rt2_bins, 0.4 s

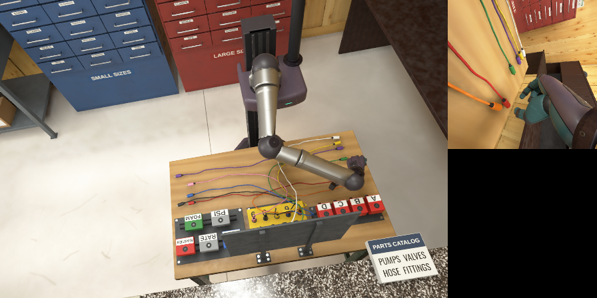R 436 364 62, -2 60 -80, -100 -3 0, 12, tips 15 28 124, 15 66 125, 6 44 74, -10 40 66, -22 39 60. Base. Camera 1012 -174 1408, -51 -4 -86, 12 99 -12

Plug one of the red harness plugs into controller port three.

0 127 129 124 134 128 130 223 128 128 128 128 128 128 128 128 128 128 128 128 128 128 128 128 128 128
